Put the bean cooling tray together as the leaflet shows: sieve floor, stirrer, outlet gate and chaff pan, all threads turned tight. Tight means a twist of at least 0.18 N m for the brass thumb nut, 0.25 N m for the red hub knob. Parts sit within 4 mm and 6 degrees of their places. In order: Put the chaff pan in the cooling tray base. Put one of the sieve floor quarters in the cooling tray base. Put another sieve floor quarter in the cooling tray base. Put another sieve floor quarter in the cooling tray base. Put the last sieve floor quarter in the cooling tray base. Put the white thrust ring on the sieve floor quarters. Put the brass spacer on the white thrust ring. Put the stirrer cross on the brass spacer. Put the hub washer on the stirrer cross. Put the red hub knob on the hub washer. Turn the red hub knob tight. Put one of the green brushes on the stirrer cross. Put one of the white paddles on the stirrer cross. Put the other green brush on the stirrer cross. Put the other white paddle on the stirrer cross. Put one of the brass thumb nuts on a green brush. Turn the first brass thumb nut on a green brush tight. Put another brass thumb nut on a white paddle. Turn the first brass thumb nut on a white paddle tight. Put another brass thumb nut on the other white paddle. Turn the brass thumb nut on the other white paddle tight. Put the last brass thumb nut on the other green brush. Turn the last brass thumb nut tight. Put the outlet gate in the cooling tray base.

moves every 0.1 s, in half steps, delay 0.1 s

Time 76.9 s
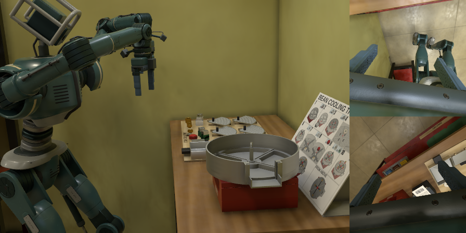C514 R465561608500600500533500595110e424519546 L462550681501600499468500405110e413503738

hold
R500496500 L500496500
R500484500e500484500 L500484500e500484500
R500468500e500466500 L500468500e500466500
R500454500e500454500 L500454500e500454500
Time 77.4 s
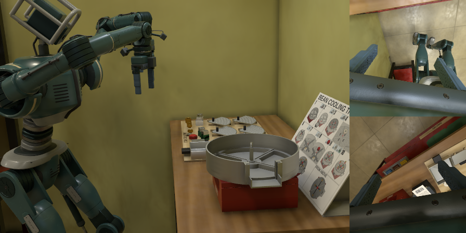C514 R465557608500600500533500595110e424515547 L462547681501600499468500405110e413500738

R500446500e500452502 L500444500e498452498
R500446500e500452502 L500446500e498454498
R500454500e500456500 L500456500e500456500
R500458500e500458500 L500460500e500456500
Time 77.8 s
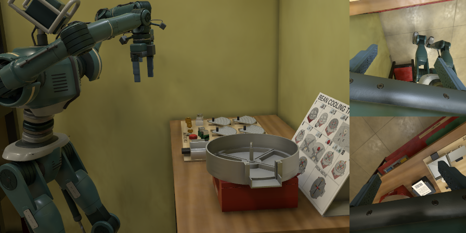C514 R465545608500600500533500595110e423505547 L462535681501600499468500405110e412490737

R500460500e500458500 L500458500e500458500
R500460500e500458500 L500458500e500458500
R500460500e500458500 L500460500e500458500
R500466500e500462498 L500466500e502460502
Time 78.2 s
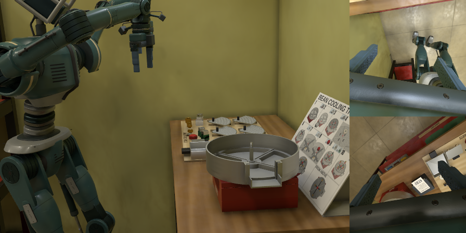C514 R465538608500600500533500595110e423496547 L462527681501600499468500405110e412481737

R500480500e502472496 L500480500e502472504
hold
L500500500
hold
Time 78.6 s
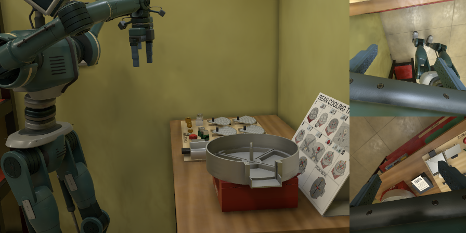C514 R465536608500600500533500595110e424493546 L462525681501600499468500405110e413477738

hold
hold
hold
L504506504
L509518511e511520511
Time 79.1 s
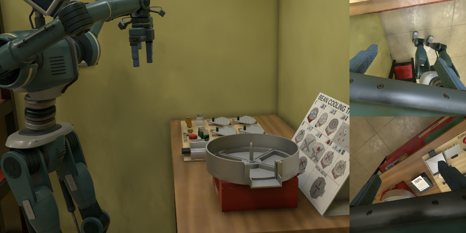C514 R465535608500600500533500595110e424493546 L462525681501600499468500405110e413477738

L514534517500498502500e518534518
L518550524500498504500e524548522
L520564528500498504500e528562527
L522576528500496504500e529574531
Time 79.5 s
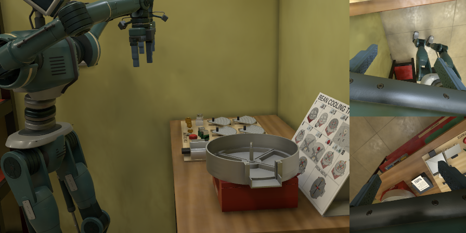C514 R465535608500600500533500595110e424493546 L466535686498600499469499405110e417487743

L520590526500496504500e531586529
L516602524500496504500e528598527
L510610519500496504500e522606522
L503612512498496504500e515610515
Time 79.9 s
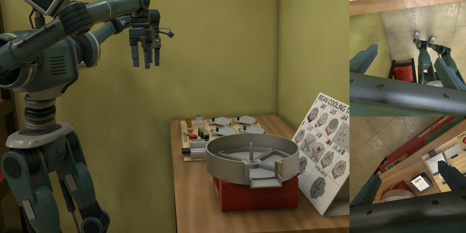C514 R465535608500600500533500595110e424493546 L469553691495600499472497404110e423507748

L498612504498496504500e511616511
L490608497498496504500e502614504
L485600493498494504500e494606497
L483590486498496502500e491596493
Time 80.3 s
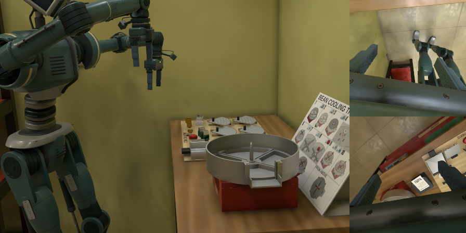C514 R465535608500600500533500595110e424493546 L468579691492600496476494403110e423531750

L482578482498496502500e487586491
L480566482498496502500e485572489
L481552484e485556491
L485536489498498500500e489540489
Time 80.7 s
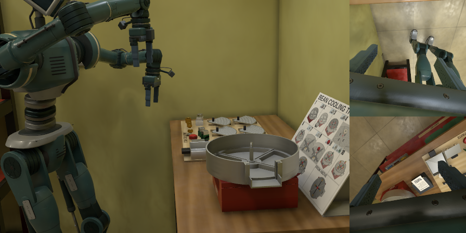C514 R465535608500600500533500595110e424493546 L464593688490599495478493403110e421547747

L493520491e493524493
L496510496
hold
L500500500
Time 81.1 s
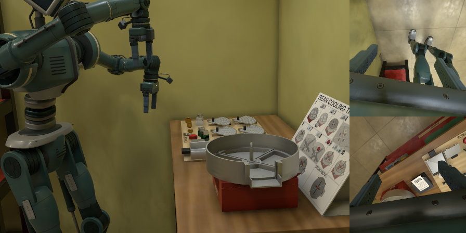C514 R465535608500600500533500595110e424493546 L463596687491599494479492403110e419550747

hold
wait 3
L498504498
L493516493500498502500e497520494
L487528487498498502500e489538489
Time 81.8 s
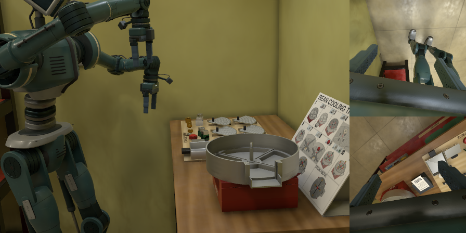C514 R465535608500600500533500595110e424493546 L462599686490599494480492402110e419551746

L482540482498496502500e481550484
L474550476498496502500e474560480
L467558467496494500500e465570471
L462562458496492500500e457576464
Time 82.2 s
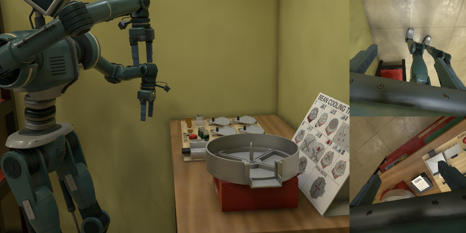C514 R465535608500600500533500595110e424493546 L457608681489599492483490402110e414564742

L456560452494490501500e452578455
L451558443494490501500e445580447
L449552439494488499500e437576440
L448544435494486499500e434568434
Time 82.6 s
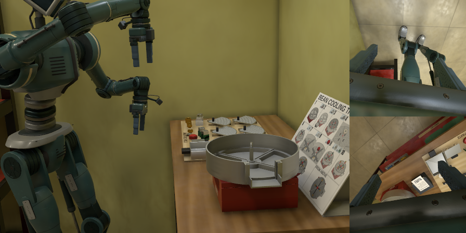C514 R465535608500600500533500595110e424493546 L446621668490599486492485401110e402580731

L448536435494484501500e430560429
L452528435494484501500e432552428
L455520438494482499500e434542430
L461512444496484500500e440532434
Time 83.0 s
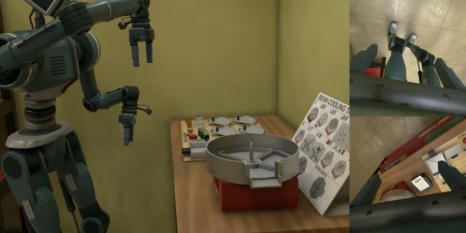C514 R465535608500600500533500595110e424493546 L436627655492598481504481402110e388591716

L466506453496486502500e447524439
L473502461496486502500e457516448
L479500470498488502500e466510459
L486500479498492500500e476506472
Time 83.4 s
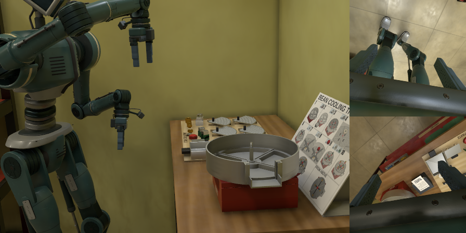C514 R465535608500600500533500595110e424493546 L430627647492597478513479403110e379595705

L493500487e487502485
hold
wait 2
B501500502
B504502512
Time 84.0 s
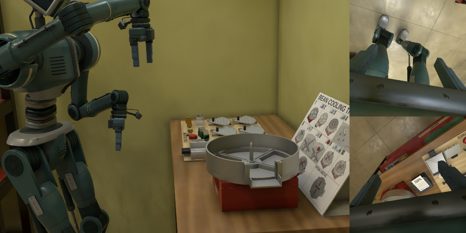C514 R465535608500600500533500595110e424493547 L430627646493597478514479403110e377595703

B510504528
B517507545
L502502502500500502500 B522509558
B524510565
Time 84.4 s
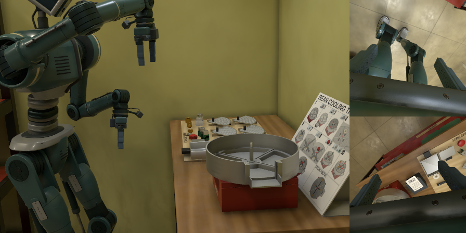C514 R472535618500600500523500597110e440493555 L433627652495597477523479405110e375595705

L500500500 B525511568
B524510565
B521509557
B516507544
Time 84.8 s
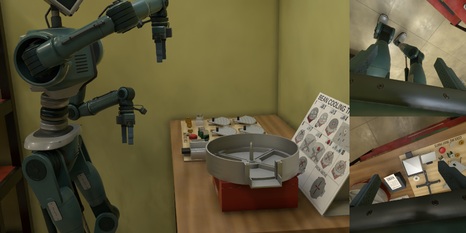C514 R483535641500600500504500600110e463493571 L439628667499597476541479411110e371595706

B509504527
hold
hold
hold
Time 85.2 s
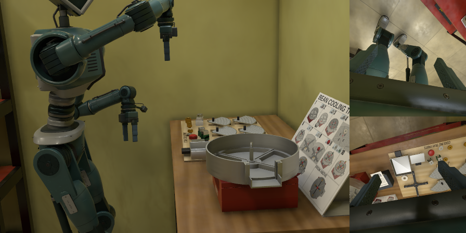C514 R485535649500600500498500600110e468493576 L439628672500597476547479414110e370595707

hold
hold
E496500
E476500
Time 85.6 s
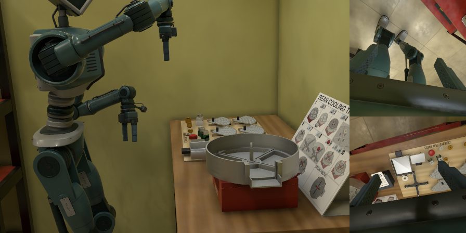C514 R485535649500600500498500600110e468493576 L439628672500597476546479414110e370595707

E445501
E416501
E402501
E410501
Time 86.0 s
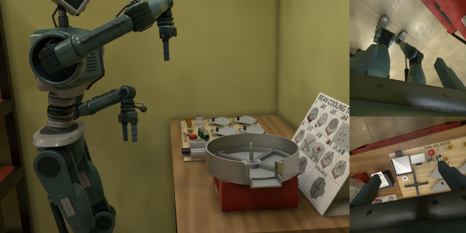C514 R485535649500600500498500600110e468493576 L439628672500597476546479414110e370595707

E439500
hold
hold
hold
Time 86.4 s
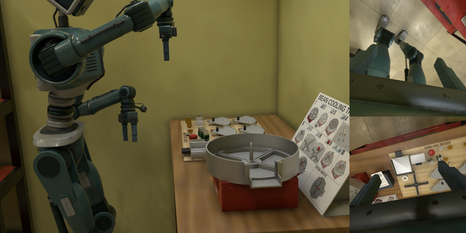C514 R485535649500600500498500600110e468493576 L439628672500597476546479414110e370595707

hold
hold
hold
R504520494500500502497
R509544487500500504492
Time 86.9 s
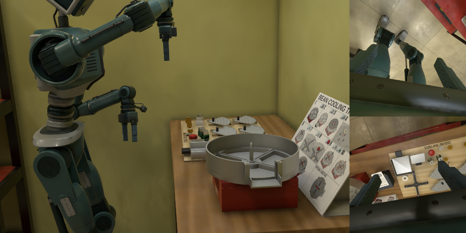C514 R486538648499600500498500600103e468494576 L439628672500597476546479414110e370595707

R519574481500500504500
R523598475500500506493
R525612471498500508500
R526616469498502508494
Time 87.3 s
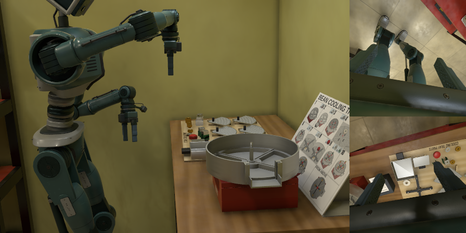C514 R491558643494600500498500600091e472504571 L439628672500597476546479414110e370595707

R526616469500502508500
R526620467500500508494
R526618469500500508500e505562486
R526618469500500508494e504556494
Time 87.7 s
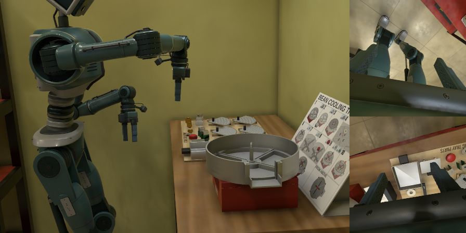C514 R496580637488599500499500600083e474518567 L439627672500597476546479414110e370595707

R527612471498500506500e500556498
R523610473498500506496
R519602479500500504500
R513592483500500504497
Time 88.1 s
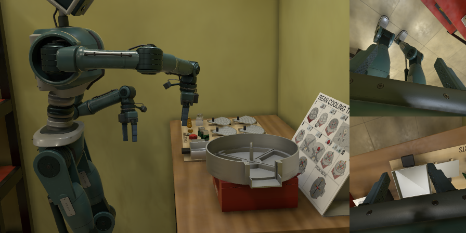C514 R500604631484599500499500600073e474531568 L439628672500597476546479414110e370595707

R509574487
R506556494
R502530498
hold
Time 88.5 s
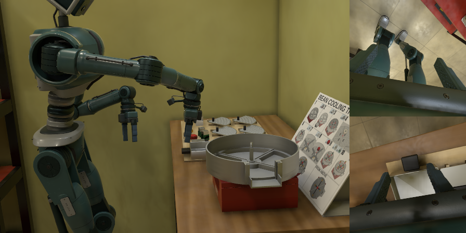C514 R502616630482598500499500600070e473538570 L439628672500597476546479414110e370595707

hold
hold
R496518506500502500487
R495538510500502500484
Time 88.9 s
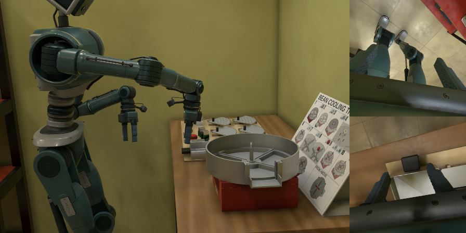C514 R501618630483598500499500600063e473538570 L439628672500597476546479414110e370595707

R493550510
R496550504
R498546502
R500540500
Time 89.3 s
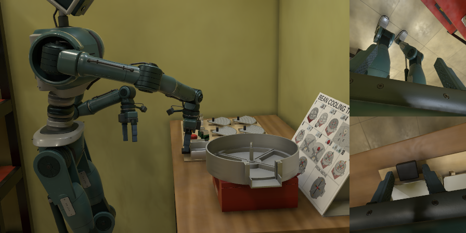C514 R501627631483598500500500600054e471544574 L439628672500597476546479414110e370595707

R500524500
hold
hold
R500500500500500500474
hold
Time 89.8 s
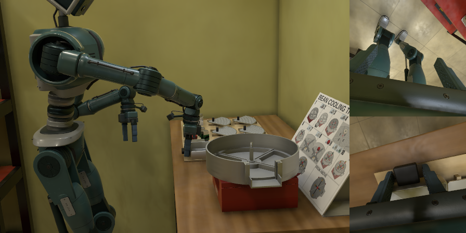C514 R501630631483598500500500600051e471546575 L439628672500597476546479414110e370595707

hold
hold
hold
hold
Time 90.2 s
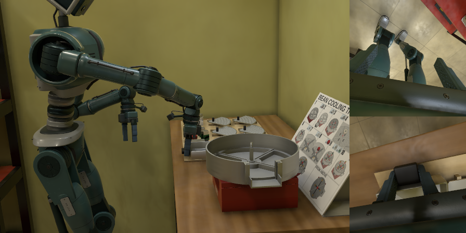C514 R501630631483598500500500600040e471546575 L439628672500597476546479414110e370595707

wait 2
R500478500
R498452500
R498416494
R491396484
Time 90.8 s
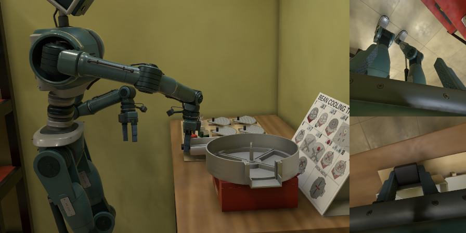C514 R500618631483598500500500600040e472541571 L439628672500597476546479414110e370595707

R476398459
R458416430
R443450407e478458389
R436478395500498502500e466468386
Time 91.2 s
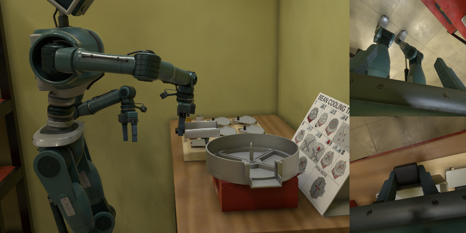C514 R492604618483599500499500600040e471530552 L439627672500597476546479414110e370595707

R436496389
R440502387
R444506383
R450508380
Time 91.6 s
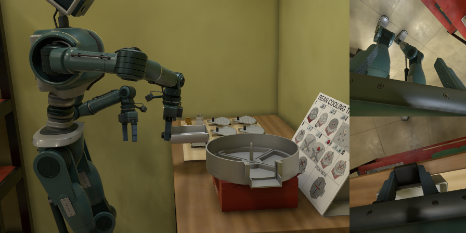C514 R480604594482598500499500600040e459527529 L439627672500597476546479414110e370596707

R458508378
R466508378
R472510375500498500500e408492427
R477512373e407492437
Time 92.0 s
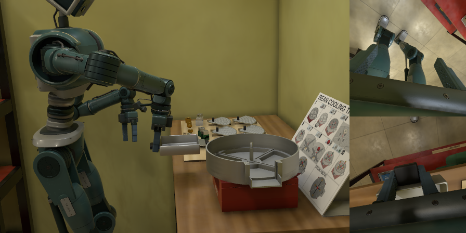C514 R472606569482598500498500600040e441526511 L439627672500597476546479414110e370595707

R483512373e409498449
R488514376e418502460
R490520386e432500471
R493528402
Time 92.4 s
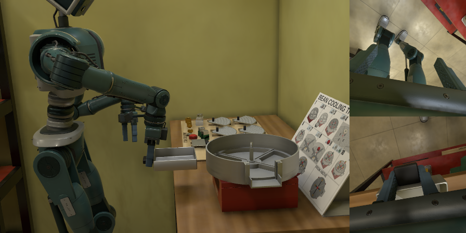C514 R469610541482598500498499600040e423526502 L439627672500597476546479414110e370595707

R494536432
R496540462
R499526486
hold
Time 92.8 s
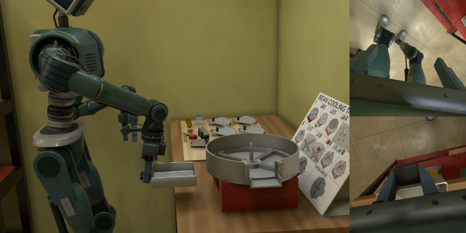C514 R469617533482598500498500600040e420527501 L439628672500597476546479414110e370595707

hold
R500498500
R502500500
R512510501
R524518503500498498500
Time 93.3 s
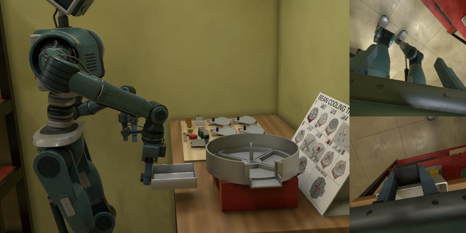C514 R470618533482598500498500600040e422527502 L439627672500597476546479414110e370595707

R532522502
R534518502
R536512502
R536504502
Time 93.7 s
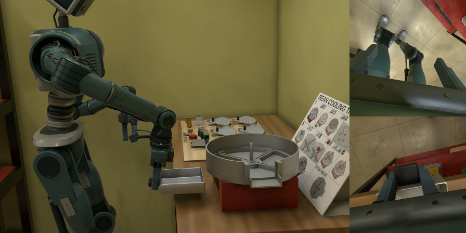C514 R478622534483598500497500600040e429529504 L439628672500597476546479414110e370595707

R536500500
R530498500
R518498501
hold
